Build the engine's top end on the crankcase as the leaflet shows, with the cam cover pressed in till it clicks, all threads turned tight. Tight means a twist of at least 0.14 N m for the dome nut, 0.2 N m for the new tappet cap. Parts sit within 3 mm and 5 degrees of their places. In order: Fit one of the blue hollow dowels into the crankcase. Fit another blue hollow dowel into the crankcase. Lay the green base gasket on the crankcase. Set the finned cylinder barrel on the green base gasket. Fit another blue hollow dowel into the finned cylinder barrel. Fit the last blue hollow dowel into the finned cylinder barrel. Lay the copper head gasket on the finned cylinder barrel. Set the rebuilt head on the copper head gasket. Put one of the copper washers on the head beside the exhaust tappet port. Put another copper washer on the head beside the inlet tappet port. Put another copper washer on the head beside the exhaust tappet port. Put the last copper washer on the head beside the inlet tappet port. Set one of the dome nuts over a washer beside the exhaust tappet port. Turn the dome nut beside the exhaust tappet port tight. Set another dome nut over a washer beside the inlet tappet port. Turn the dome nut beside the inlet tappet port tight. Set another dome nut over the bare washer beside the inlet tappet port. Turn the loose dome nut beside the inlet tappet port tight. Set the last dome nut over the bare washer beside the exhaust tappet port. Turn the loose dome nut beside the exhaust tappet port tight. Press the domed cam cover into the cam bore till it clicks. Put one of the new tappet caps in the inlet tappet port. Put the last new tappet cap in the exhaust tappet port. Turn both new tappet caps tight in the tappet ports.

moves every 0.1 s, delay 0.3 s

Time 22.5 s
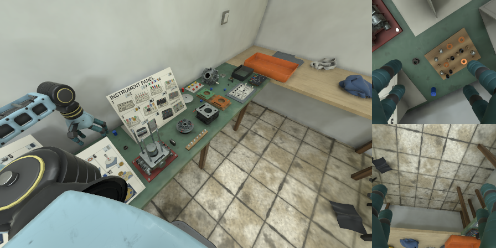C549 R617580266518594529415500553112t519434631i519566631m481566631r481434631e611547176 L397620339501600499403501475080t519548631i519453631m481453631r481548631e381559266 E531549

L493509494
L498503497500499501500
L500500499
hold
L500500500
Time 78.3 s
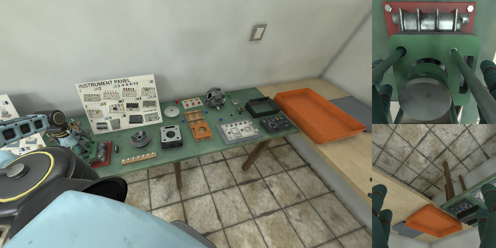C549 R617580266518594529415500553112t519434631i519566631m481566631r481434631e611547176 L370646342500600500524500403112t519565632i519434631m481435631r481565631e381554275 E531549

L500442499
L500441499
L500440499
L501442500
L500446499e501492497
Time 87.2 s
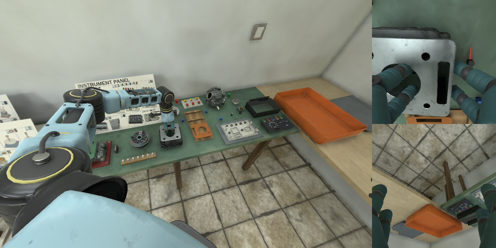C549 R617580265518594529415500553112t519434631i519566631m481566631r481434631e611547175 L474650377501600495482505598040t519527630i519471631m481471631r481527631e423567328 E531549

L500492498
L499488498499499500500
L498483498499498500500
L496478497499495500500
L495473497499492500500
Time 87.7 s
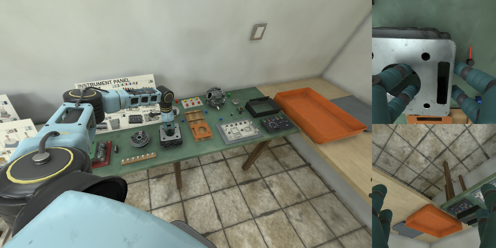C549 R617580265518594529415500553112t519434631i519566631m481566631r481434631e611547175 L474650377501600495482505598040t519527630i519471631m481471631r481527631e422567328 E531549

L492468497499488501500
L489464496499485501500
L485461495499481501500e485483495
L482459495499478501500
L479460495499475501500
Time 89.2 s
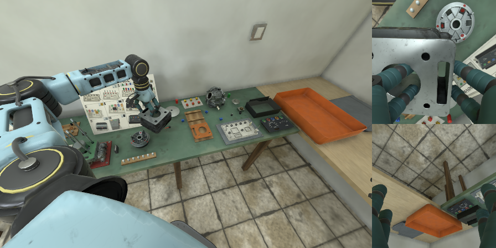C549 R617580265518594529415500553112t519434631i519566631m481566631r481434631e611547175 L451613373500600498413501549040t519527630i519471631m481471631r481527631e401553316 E531549

L469473493501472500500
L470474493501472500500
L470474492501472499500
L471475492501472499500
L471475492501472499500
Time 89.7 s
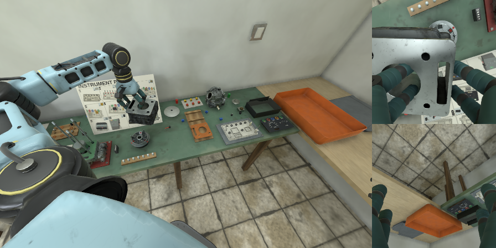C549 R617580265518594529415500553112t519434631i519566631m481566631r481434631e611547175 L437602371499600500400499506040t519527630i519471631m481471631r481527631e394551308 E531549

L471476492501472499500
L471477493502472499500
L471478493502472499500
L472478493502472499500e492502485
L472478492502472499500
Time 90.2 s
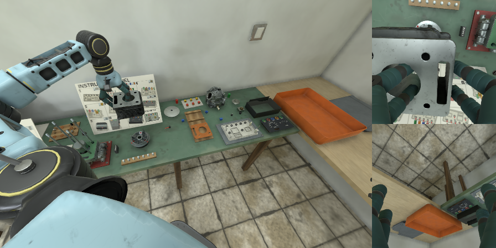C549 R617580266518594529415500553112t519434631i519566631m481566631r481434631e611547175 L423592368499600500409499459040t519527630i519471631m481471631r481527631e388549300 E531549

L472479492502472499500
L472480493502472499500
L472480493502472499500
L472481493503472499500
L472481492503472499500
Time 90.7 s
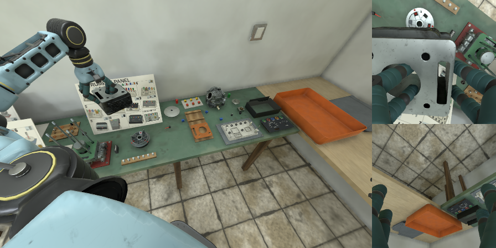C549 R617580266518594529415500553112t519434631i519566631m481566631r481434631e611547175 L410584366498600502435500424040t519527630i519471631m481471631r481527631e386549294 E531549

L473482492503472499500
L473482492503472499500
L474483492503473499500
L474483493503474499500e497493487
L477484493503477499500e498489489
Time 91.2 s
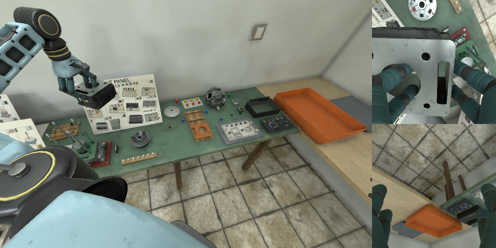C549 R617580266518594529415500553112t519434631i519566631m481566631r481434631e611547175 L398579364498600503470502405040t519527630i519471631m481471631r481527631e385548291 E531549

L480485494503479500500e498487487
L484487495503483500500e499489489
L488488496503486500500e499490489
L491491496502490500500e500490491
L494492496502493500500
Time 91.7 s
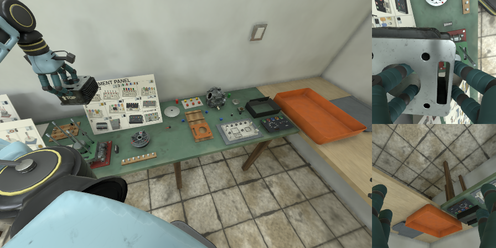C549 R617580266518594529415500553112t519434631i519566631m481566631r481434631e611547175 L387574362498600504509505401040t519527630i519471631m481471631r481527631e384545287 E531549

hold
hold
L501495498503500501500
hold
L501495497503500501500
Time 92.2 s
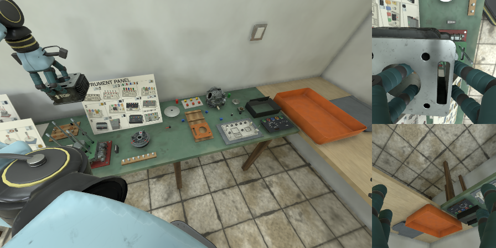C549 R617580266518594529415500553112t519434631i519566631m481566631r481434631e611547175 L382571362498600505524506403040t519527630i519471631m481471631r481527631e384541286 E531549

hold
hold
L500496495
L499498492502500500500
L497501486
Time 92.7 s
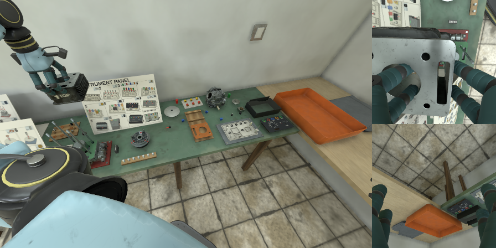C549 R617580266518594529415500553112t519434631i519566631m481566631r481434631e611547175 L382572362497600507524507403040t519527630i519471631m481471631r481527631e384541285 E531549

L496503480
L493506474502500501500
L492509469t500466485i500552464m500552464
L490512464
L489514461502500500500
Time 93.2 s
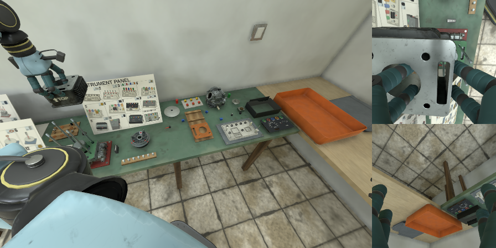C549 R617580266518594529415500553112t519434631i519566631m481566631r481434631e611547175 L381573358497600507524508403040t519527630i519471631m481471631r481527631e383540280 E531549

L489514462
L490512465
L492509470
L494506475501500501500
L496503482
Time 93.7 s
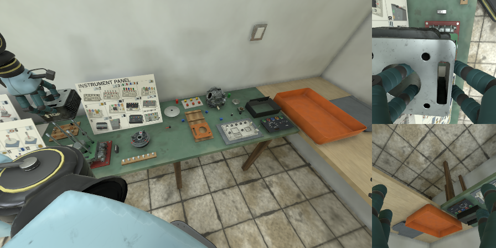C549 R617580266518594529415500553112t519434631i519566631m481566631r481434631e611547175 L376581344497600509524509403040t519527630i519471631m481471631r481527631e382541264 E531549

L498501487
L499498492
hold
hold
hold
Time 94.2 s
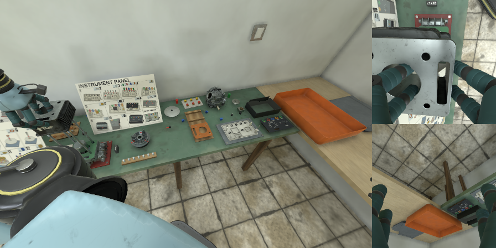C549 R617580266518594529415500553112t519434631i519566631m481566631r481434631e612547176 L373586335497600509524509403040t519527630i519471631m481471631r481527631e383542254 E531549

hold
hold
hold
L503495497
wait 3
L501497498
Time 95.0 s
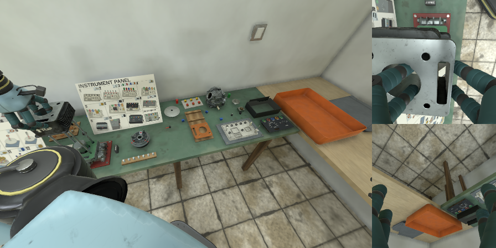C549 R617580266518594529415500553112t519434631i519566631m481566631r481434631e612547175 L373586334497600509524509403040t519527630i519471631m481471631r481527631e383542253 E531549

L501499498
L500503498
L500505498501500500500
L501506499
L501505499
L501503498
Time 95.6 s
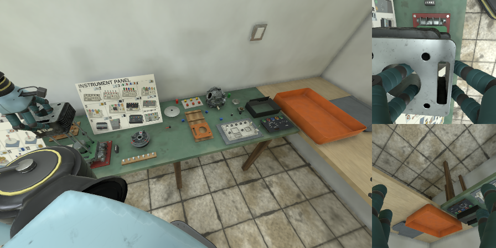C549 R617580266518594529415500553112t519434631i519566631m481566631r481434631e611547175 L373587333497600508524509403040t519527630i519471631m481471631r481527631e383542253 E531549

L501501498
hold
hold
hold
L502500498
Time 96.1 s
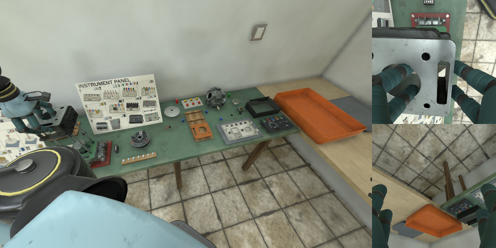C549 R617580266518594529415500553112t519434631i519566631m481566631r481434631e611547175 L373592334497600508524508403040t519527630i519471631m481471631r481527631e383543253 E531549

L501505498
L501515498
L501522498t500467486
L502528499e499510501
L501531499
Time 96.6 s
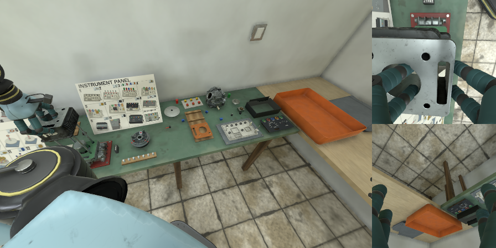C549 R617580266518594529415500553112t519434631i519566631m481566631r481434631e611547176 L373595334497600508524508403040t519527630i519471631m481471631r481527631e383544253 E531549

L502532499
L502533498
L501532498
L501533499
L501532499
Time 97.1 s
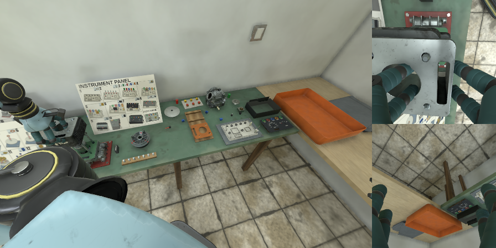C549 R617580266518594529415500553112t519434631i519566631m481566631r481434631e612547176 L373610334497600508524508403040t519527630i519471631m481471631r481527631e382547253 E531549

L502531499
L502527498e498510506
L502522499e498508504
L502516499e499506504
L502510499e499503502
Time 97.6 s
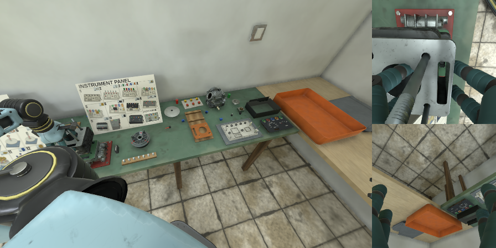C549 R617580266518594529415500553112t519434631i519566631m481566631r481434631e611547176 L373626334497600508525508403040t519527630i519471631m481471631r481527631e382550256 E531549

Re500499500 L502507498e500504502
L501505499e500505502
L501503499
L501500499
hold
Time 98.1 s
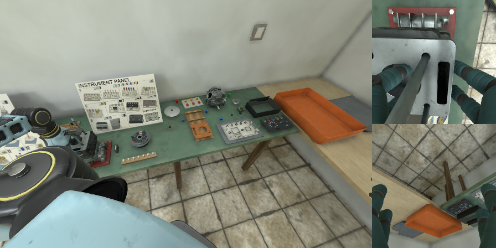C549 R617579266518594529415500553112t519434631i519566631m481566631r481434631e612547176 L373634334497600508525508403040t519527630i519471631m481471631r481527631e381552258 E531549

L502500499
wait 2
L501502499500500500500t500474491i500544476m500543476r500459478
Lt500491498i500517495m500517495r500484495
Lt500501500i500499500m500499500r500501500
Lt500503500i500497500m500497500r500503500
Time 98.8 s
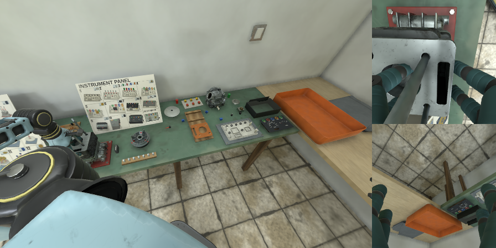C549 R617580266518594529415500553112t519434631i519566631m481566631r481434631e611547176 L372635334497600508525508403040t519527630i519471631m481471631r481527631e381553259 E531549

L501502499t500505500i500496500m500496500r500505500
Lt500507501i500495500m500495500r500508500
Lt500507501i500495500m500495500
Lt500504501i500494500m500495500r500504500
hold
